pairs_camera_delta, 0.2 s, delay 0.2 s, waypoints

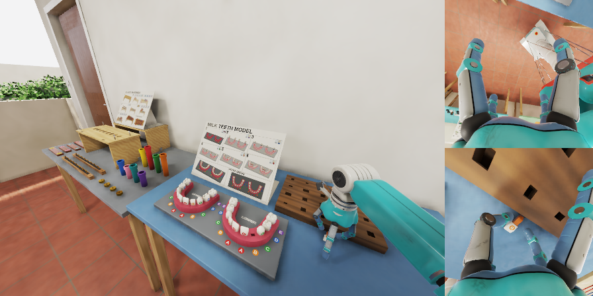R 339 260 466, 8 87 48, 76 26 -60, 29, tips 0 -21 124, 98 0 106, 0 21 124, -96 0 109. L -230 -160 86, 0 92 39, 88 -19 44, 126, tips 0 73 123, 73 0 123, 0 -73 123, -73 0 123. Base. Head -29 23. Camera 1250, 0 -92 -39

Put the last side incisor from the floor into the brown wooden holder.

R: position x=+0 y=+7 z=+2 grip=+1 thumb thumb_x=+0 thumb_y=+0 thumb_z=+0 index index_x=+0 index_y=+0 index_z=+0 middle middle_x=+0 middle_y=+1 middle_z=-1 ring ring_x=+0 ring_y=+0 ring_z=+0 | L: position x=+0 y=+0 z=+0 rotation rx=+0.0 ry=+0.0 rz=-0.1 | base forward=+1 left=+0 turn_left=+0.0 | head pan=+0.1 tilt=+0.4
